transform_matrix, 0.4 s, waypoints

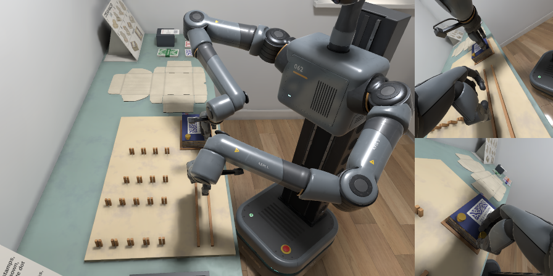R 373 -236 73, 0 -1 -100, -44 -90 1, 16, tips 17 30 123, 25 63 125, 6 63 125, -13 40 66. L 537 -36 79, -2 0 -100, 36 93 -1, 12, tips 17 -26 107, 26 -67 109, 6 -44 74, -13 -40 67. Base. Camera 924 459 814, -48 -59 -65, -80 60 3
right matrix: 0.896 -0.444 -0.002 0.373 -0.444 -0.896 -0.006 -0.236 0.001 0.006 -1.000 0.073; gripper: 0.016; thumb: 0.017 0.030 0.123; index: 0.025 0.063 0.125; middle: 0.006 0.063 0.125; ring: -0.013 0.040 0.066
left matrix: -0.933 0.360 -0.021 0.537 0.360 0.933 -0.001 -0.036 0.019 -0.009 -1.000 0.079; gripper: 0.012; thumb: 0.017 -0.026 0.107; index: 0.026 -0.067 0.109; middle: 0.006 -0.044 0.074; ring: -0.013 -0.040 0.067
base: 0.000 0.000 0.000

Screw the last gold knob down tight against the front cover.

right matrix: 0.282 -0.959 -0.006 0.374 -0.959 -0.282 -0.004 -0.236 0.002 0.007 -1.000 0.073; gripper: 0.000; thumb: 0.018 0.041 0.120; index: 0.025 0.058 0.123; middle: 0.006 0.058 0.123; ring: -0.013 0.040 0.061
left matrix: -0.933 0.360 -0.021 0.538 0.360 0.933 -0.001 -0.036 0.019 -0.009 -1.000 0.079; thumb: 0.017 -0.027 0.107; index: 0.025 -0.067 0.109; middle: 0.006 -0.044 0.075; ring: -0.013 -0.040 0.066
base: 0.000 0.000 0.001
